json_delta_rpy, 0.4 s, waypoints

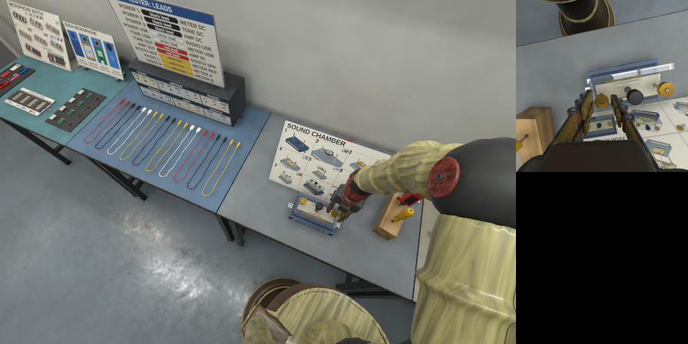R 442 166 117, 0 0 -100, -9 100 0, 37. Base. Camera 28 233 987, 38 29 -88, 61 -79 0

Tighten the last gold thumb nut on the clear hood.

{"arm": {"position": {"x": 0.8, "y": -0.4, "z": 0.4}, "rotation": {"roll": -0.1, "pitch": 0.1, "yaw": 2.5}}}
